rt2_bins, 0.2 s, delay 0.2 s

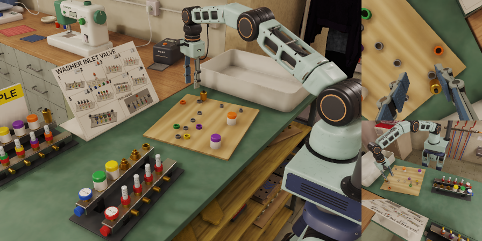R 685 -200 137, 0 0 -100, 96 -29 -1, 52. Base. Camera -141 887 765, 54 -66 -52, -78 -63 -1

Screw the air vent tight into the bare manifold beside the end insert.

0 128 128 128 128 128 128 159 127 110 128
